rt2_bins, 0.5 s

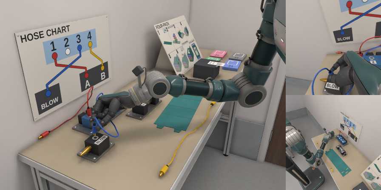R 550 41 89, 26 76 -59, 96 -28 6, 2, tips 14 35 125, 16 58 127, 7 45 63, -10 43 56, -22 42 51. Base. Camera 232 612 488, 26 -87 -43, -96 -29 0

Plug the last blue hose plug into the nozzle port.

0 128 128 129 131 145 128 255 128 128 128 128 128 128 128 128 128 128 128 128 128 128 128 128 128 128
